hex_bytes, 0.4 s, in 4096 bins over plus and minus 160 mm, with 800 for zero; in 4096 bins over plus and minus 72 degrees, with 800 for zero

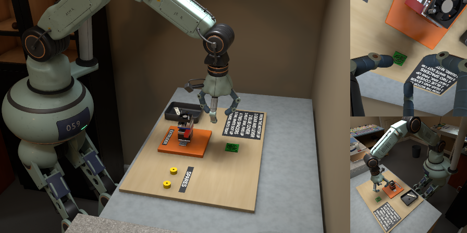R 112 589 1034, 0 100 5, 27 -5 96, 54, tips 0 -35 136, 30 17 136, -31 17 136. Base. Camera 717, -1 49 87, 100 3 0

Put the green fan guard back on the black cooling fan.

5B47D6B2F8138017FE9F2800800800800800800800800800800800800
